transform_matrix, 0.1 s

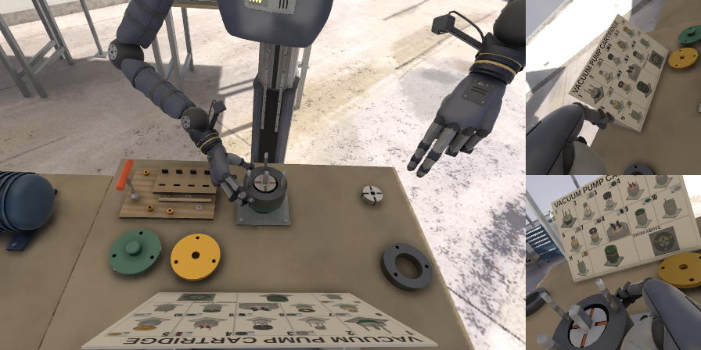R 406 45 924, -7 86 -51, 100 7 -3, 89, tips 9 -5 124, 22 100 125, 4 97 126, -10 43 56, -22 41 51. L 422 369 1151, 0 0 -100, -91 42 0, 96, tips 15 12 123, 24 -105 124, 6 -106 126, -10 -40 66, -21 -39 60. Base. Camera 864 145 1490, -65 -11 -75, -23 97 6
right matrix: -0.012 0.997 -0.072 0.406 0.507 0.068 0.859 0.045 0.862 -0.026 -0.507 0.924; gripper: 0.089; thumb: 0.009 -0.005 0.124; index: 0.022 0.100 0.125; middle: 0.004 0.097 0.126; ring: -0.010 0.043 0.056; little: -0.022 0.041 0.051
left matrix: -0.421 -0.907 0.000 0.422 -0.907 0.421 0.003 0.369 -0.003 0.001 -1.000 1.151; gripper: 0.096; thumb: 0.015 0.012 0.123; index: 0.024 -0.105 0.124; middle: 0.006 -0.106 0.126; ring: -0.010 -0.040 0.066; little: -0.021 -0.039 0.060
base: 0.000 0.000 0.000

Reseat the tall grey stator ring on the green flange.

right matrix: -0.040 0.997 -0.072 0.405 0.499 0.082 0.862 0.050 0.865 -0.002 -0.501 0.927; gripper: 0.074; thumb: 0.007 0.033 0.123; index: 0.023 0.080 0.127; middle: 0.006 0.080 0.124; ring: -0.011 0.042 0.056
left matrix: -0.421 -0.907 0.000 0.421 -0.907 0.421 0.001 0.371 -0.001 0.001 -1.000 1.150; thumb: 0.015 0.013 0.123; index: 0.023 -0.105 0.125
